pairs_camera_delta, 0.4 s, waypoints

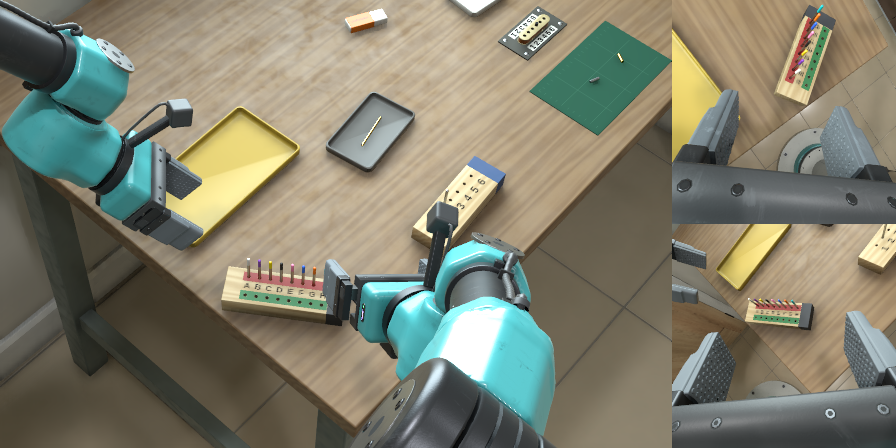R 45 59 1171, -31 -31 90, 95 0 32, 94. L -177 -17 1309, 67 45 59, 10 74 -67, 71. Camera 2002, 5 -57 -82

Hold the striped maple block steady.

R: position x=-7 y=-26 z=+25 rotation rx=+5.7 ry=-11.9 rz=-29.7 | L: position x=+62 y=+33 z=-8 rotation rx=+6.7 ry=+15.7 rz=+4.4
